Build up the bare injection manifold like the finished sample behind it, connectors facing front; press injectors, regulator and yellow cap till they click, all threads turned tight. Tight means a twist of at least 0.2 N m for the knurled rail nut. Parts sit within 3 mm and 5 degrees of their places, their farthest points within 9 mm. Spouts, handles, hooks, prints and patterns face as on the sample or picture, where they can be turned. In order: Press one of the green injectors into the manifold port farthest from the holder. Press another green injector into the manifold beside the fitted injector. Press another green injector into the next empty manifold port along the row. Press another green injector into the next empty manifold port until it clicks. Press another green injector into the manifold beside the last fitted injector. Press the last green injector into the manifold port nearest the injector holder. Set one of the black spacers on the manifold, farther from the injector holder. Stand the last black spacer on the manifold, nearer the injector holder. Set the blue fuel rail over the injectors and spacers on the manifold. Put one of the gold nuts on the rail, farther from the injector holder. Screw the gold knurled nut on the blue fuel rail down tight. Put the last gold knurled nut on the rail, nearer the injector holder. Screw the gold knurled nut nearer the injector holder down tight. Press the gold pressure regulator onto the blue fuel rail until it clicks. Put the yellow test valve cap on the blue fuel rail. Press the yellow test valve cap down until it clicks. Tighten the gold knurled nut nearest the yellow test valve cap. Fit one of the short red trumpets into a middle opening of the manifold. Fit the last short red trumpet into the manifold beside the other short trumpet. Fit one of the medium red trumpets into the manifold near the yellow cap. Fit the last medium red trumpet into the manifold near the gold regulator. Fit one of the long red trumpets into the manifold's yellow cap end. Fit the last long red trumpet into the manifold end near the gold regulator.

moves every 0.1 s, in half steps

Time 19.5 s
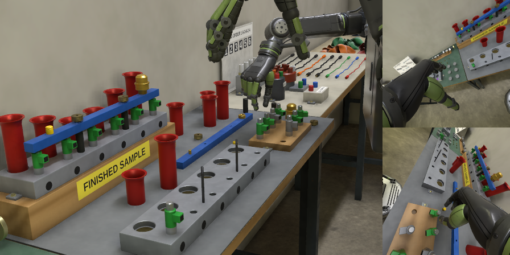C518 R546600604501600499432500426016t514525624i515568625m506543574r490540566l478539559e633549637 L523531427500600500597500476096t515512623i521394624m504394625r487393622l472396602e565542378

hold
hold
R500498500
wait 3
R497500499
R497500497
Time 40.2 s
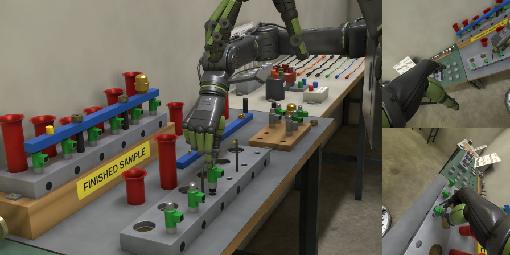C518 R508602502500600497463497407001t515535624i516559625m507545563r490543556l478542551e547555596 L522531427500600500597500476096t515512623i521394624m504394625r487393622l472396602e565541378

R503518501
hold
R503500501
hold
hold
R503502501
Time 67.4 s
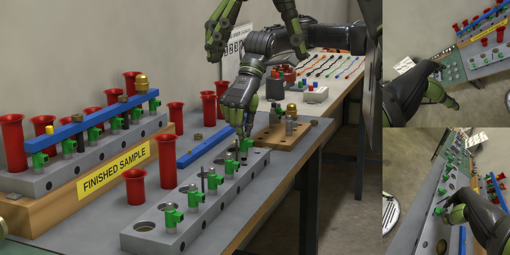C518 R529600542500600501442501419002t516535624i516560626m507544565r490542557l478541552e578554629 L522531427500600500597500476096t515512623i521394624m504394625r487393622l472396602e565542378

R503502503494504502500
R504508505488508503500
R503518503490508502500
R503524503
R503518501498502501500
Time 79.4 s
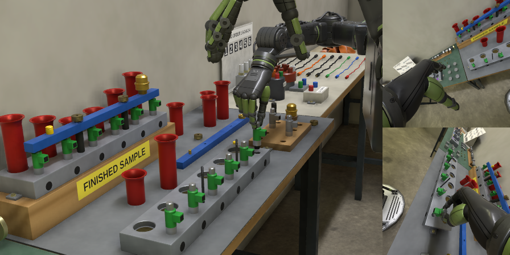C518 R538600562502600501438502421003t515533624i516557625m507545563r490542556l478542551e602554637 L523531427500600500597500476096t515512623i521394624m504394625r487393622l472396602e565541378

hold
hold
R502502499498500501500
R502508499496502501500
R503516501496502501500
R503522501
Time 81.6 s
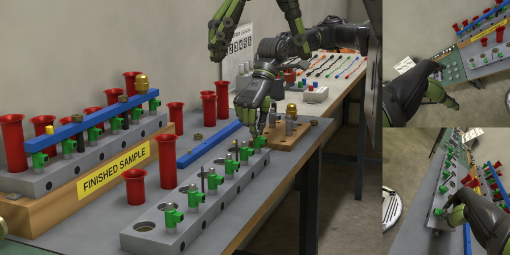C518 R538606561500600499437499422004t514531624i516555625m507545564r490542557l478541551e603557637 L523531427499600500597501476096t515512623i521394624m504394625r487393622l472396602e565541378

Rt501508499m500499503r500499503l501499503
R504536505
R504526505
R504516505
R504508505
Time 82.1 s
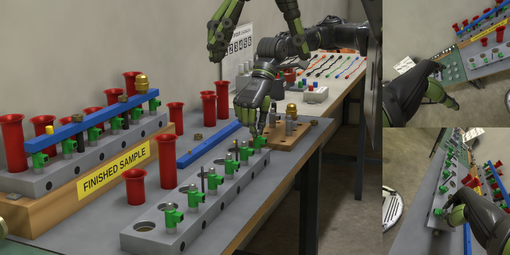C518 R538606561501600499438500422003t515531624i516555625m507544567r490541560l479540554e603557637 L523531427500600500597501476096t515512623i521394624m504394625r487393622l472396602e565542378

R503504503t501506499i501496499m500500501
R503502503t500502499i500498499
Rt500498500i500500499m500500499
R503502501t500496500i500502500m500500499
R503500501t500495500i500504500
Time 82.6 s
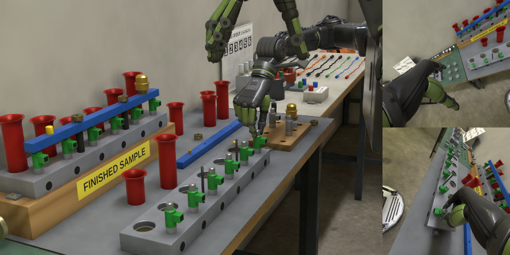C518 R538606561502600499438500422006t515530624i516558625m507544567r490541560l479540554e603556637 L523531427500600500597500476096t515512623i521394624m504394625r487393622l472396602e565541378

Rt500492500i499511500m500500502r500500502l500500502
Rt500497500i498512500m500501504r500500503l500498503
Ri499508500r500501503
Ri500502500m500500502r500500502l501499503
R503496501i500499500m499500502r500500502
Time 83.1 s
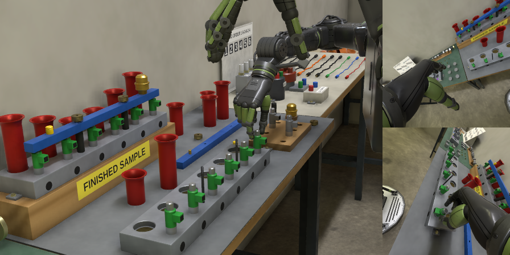C518 R538606561502600499438500422017t515525624i515570625m507545571r490542563l479538558e603556637 L523531427500600500597500476096t515512623i521394624m504394625r487393622l472396602e565541378

R501490502
R500478500m500500502r500499501
R500468500r500499501
R502472499m500500502r500499501
R503482501
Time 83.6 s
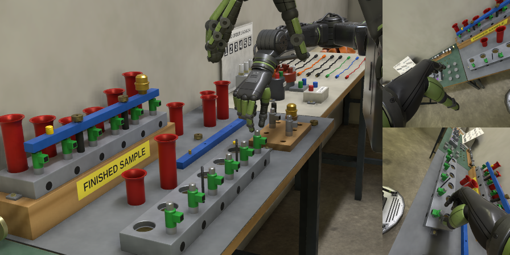C518 R538601561502600499438500422017t515525624i515569625m506544573r490540565l479539559e603555637 L523531427500600500597500476096t515512623i521394624m504394625r487393622l472396602e565541378

Rm500499501r500500501l500500501
R501496502
hold
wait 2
Rt500496501i500505502m499500504
Rt500485502i502517503m499502521
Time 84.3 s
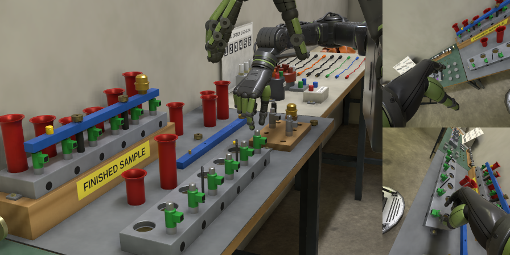C518 R538600562502600499438500422018t515524624i515570626m506543575r490540566l479539560e603555637 L523531427500600500597500476096t515512623i521394624m504394625r487393622l472396602e565541378

Rt500473501i504527501m498523542
Rt501470498i508528497m498556543
Rt501478497i507519497m501554526
Rm502538507
Rm502516500
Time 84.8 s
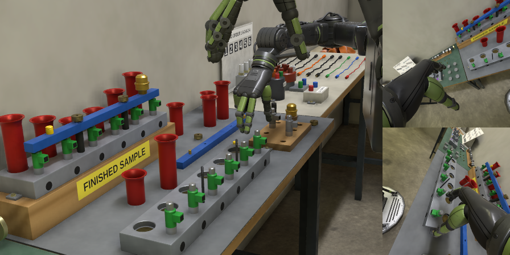C518 R538600562502600499438500422096t515489623i524605624m506600626r490540566l479539560e603555637 L523531427500600500597500476096t515512623i521394624m504394625r487393622l472396602e565541378

hold
hold
hold
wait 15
R501494502t500513502i500492501m500492500
R502488506t500517502i500488501m500488500
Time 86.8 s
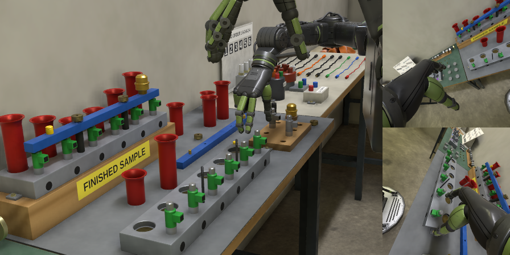C518 R538599562502600499438500422089t516495625i524598627m506602625r490540566l479539560e603555637 L523531427500600500597500476096t515512623i521394624m504394625r487393622l472396602e565541378

R507480523m500488500
R513474544t499509499i500496498m500488500
R522480577t499509499i500494499m500488500
R528490603500498500500t500511500i500490500m500488500
R532500619t500512500i500489500m500488500
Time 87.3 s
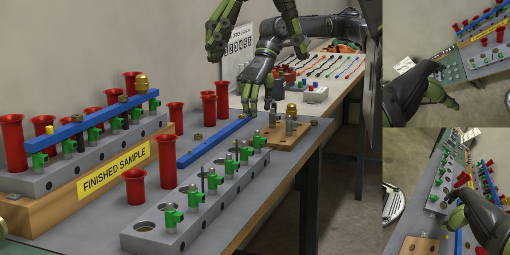C518 R543595580502600499438500421054t515514625i524584626m506582625r490540566l479539560e618552638 L523531427500600500597500476096t515512623i521394624m504394625r487393622l472396602e565541378

R532504625500496500500t500510500i500489500m500488500
R532506625500494500500t500509500i500489500m500489500
R531508623502494499500t500502500i500493500m500495500
R530510621502494499500t500502500i500494500m500497500
R529508624503494501500t500502499i500498499m500498499l500500499
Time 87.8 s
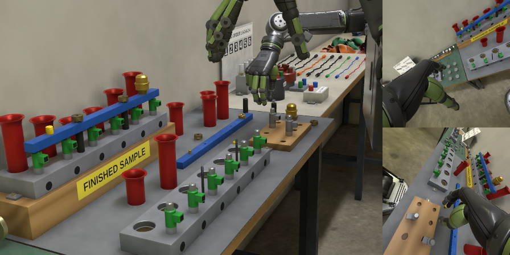C518 R551598613502600498442500419032t515523624i524571626m506570625r490540566l479539560e635548636 L523531427500600500597500476096t515512623i521394624m504394625r487393622l472396602e565541378

R532508625501494502500t501507499i500496499m500495499r500500498l500501498e516502498
R531508623502494499500t500501500i500498500m500499500r500499500l500501500
R530508621502494499500t500505499i500496499m500498499r500500499l500500499
R529508622502494499500t500498501i500500501m500502501r500500501l500500501
R529510624
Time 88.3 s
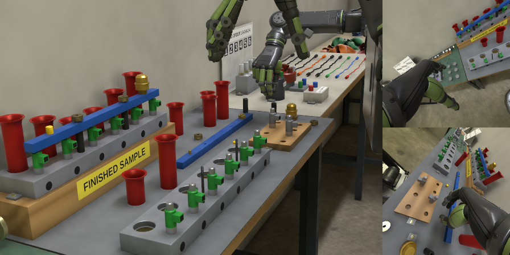C518 R559600647501600498446499416026t515526624i524568625m506568625r490540566l478539559e635549636 L523531427499600500597501476096t515512623i521394624m504394625r487393622l472396602e565542378

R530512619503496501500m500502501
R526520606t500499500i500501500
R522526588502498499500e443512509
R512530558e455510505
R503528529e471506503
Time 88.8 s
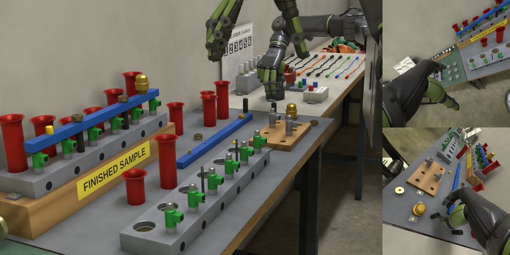C518 R565607670500600498447499415029t515525625i524569626m506569626r490540566l478539560e623552638 L523531428500600500597500476096t515512623i521394624m504394625r487393622l472396602e565541378

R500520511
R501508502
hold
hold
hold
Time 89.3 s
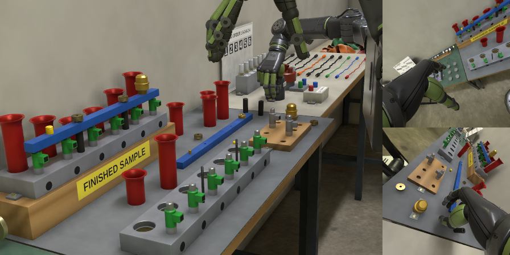C518 R565609670501600499447499415029t515525625i524569626m506569626r490540566l478539560e621552638 L523531428500600500597500476096t515512623i521394624m504394625r487393622l472396602e565542378

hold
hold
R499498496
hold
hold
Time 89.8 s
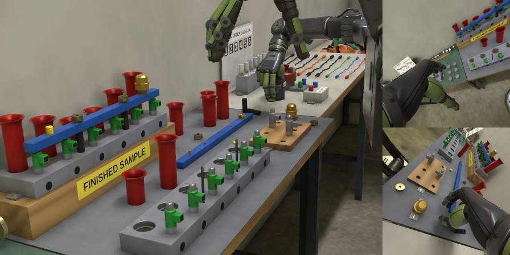C518 R565609670501600499447499415029t515525625i524569626m506569626r490540566l478539560e621552638 L523531428500600500597500476096t515512623i521394624m504394625r487393622l472396602e565542378

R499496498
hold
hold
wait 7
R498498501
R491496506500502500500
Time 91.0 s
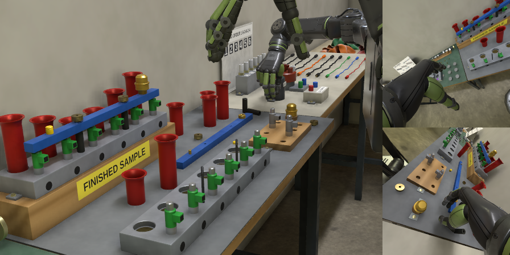C518 R564609670501600499447499415029t515525625i524569626m506569626r490540566l478539560e621552638 L523531428500600500597500476096t515512623i521394624m504394625r487393622l472396602e565542378

R477490518500512500500
R463486527500524500500
R456484535502544499500
R451484541502560499500
R452484542503570501500
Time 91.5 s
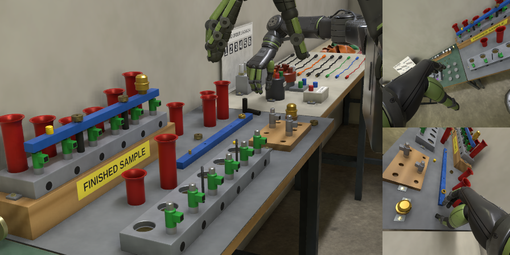C518 R555606678501600499424500435029t515525625i524569626m506569626r490540566l478539560e614553638 L523531428500600500597500476096t515512623i521394624m504394625r487393622l472396602e565542378

R451486541501572502500
R453492540500566500500
R454500537502554499500
R465514527503536501500
R478522515503518501500
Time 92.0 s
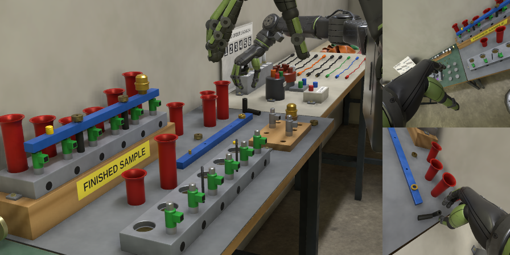C518 R543606688501600499402501482029t515525625i524569626m506569626r490540566l478539560e612554638 L523531428500600500597500476096t515512623i521394624m504394625r487393622l472396602e565542378

R492518507
R498508501500502500500
hold
hold
hold
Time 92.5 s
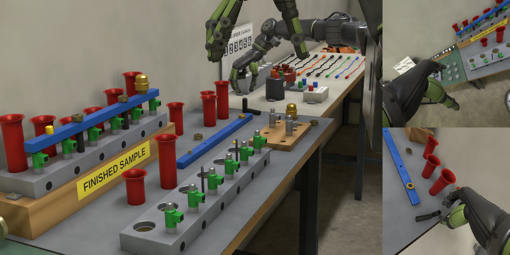C518 R541609689501600499401501486029t515525625i524569626m506569626r490540566l478539560e610555638 L523531428500600500597500476096t515512623i521394624m504394625r487393622l472396602e565542378

R501504497
R503514497
R503530497503500501500e505504502
R502542495t500506500i500494500m500494500e504506500
R500536496
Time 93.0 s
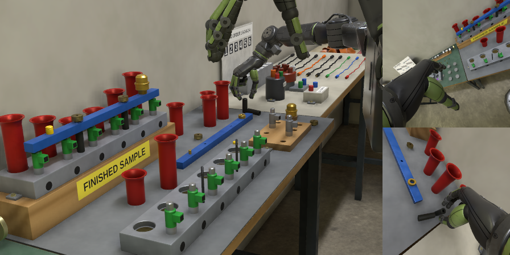C518 R542616688500600500401500486023t515528625i524566626m506566626r490540566l478539560e611556638 L523531428500600500597500476096t515512623i521394624m504394625r487393622l472396602e565541378

R501520497t500505500i500493500m500494500
R502506499t500505500i500493500m500494500
R502500499t500504500i500493500m500494500
Rt500505500i500493500m500494500
Rt500502499i500497499m500498499
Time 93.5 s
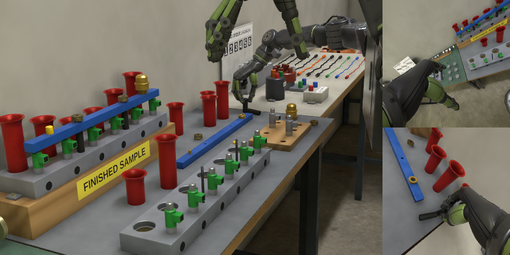C518 R542618688500600500401500485011t515532625i524557627m506558626r490540566l478539560e611557638 L523531428500600500597500476096t515512623i521394624m504394625r487393622l472396602e565541378

Rt500507498i499497498m500497498r500500499l500500499
Rt501512496i499496498m500496497r500500497l501500497
Rt501513496i499495498m500495497
R499492498r500500497l501501497
R499482498t500510497r500500497
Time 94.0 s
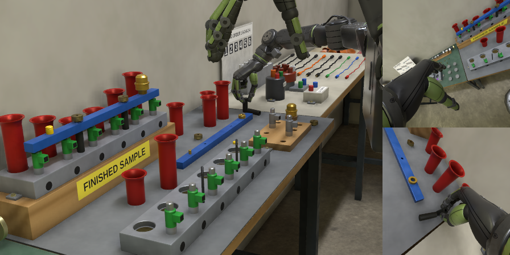C518 R542617688500600500401500485009t516534624i524557626m506559625r490540562l479540556e611557638 L523531428500600500597500476096t515512623i521394624m504394625r487393622l472396602e565541378

R501460497r500500497l500500498
R500438496r500500497l500500498
R497418482
R494410464r500501497l500501498
R489424433
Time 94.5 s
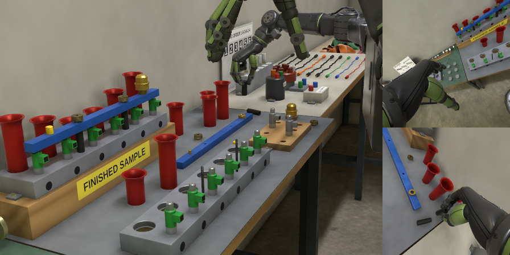C518 R541601685500600500401500486009t515534624i524557625m506559625r491540559l479540553e617552638 L523531428500600500597500476096t515512623i521394624m504394625r487393622l472396602e565541378

R482444406
R477466387t501511497r499501499l500501498
R474478373
R473486367
R473486367r500501499
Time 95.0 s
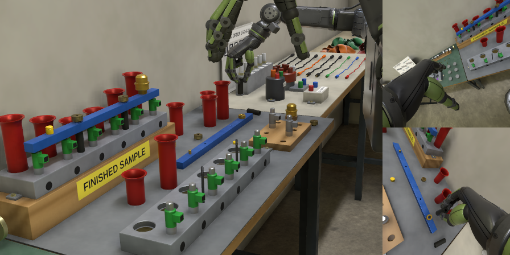C518 R535592652500600501401501486009t516534624i524557625m506559625r490542557l478542551e630549637 L523531428500600500597500476096t515512623i521394624m504394625r487393622l472396602e565541378

R471486367497500499500
R471488367
R471488367
R474488368
R474486368e450498505 Le501500502
